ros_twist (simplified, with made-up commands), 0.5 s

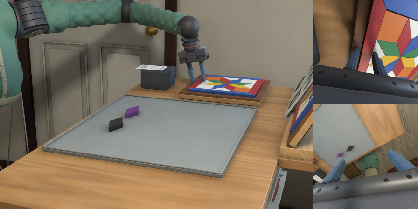R 774 -78 448, 0 0 -100, 0 -100 0, 110. L 613 642 45, 20 8 -98, 92 32 22, 34. Camera 1659 -901 508, -60 74 -29, 77 63 0

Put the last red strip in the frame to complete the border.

right_twist: {linear: {x: 0.000, y: 0.000, z: 0.000}, angular: {x: 0.00, y: 0.00, z: 0.00}}
right_gripper: {position: 0.110}
left_twist: {linear: {x: 0.001, y: -0.001, z: 0.095}, angular: {x: -0.01, y: 0.03, z: 0.00}}
left_gripper: {position: 0.034}
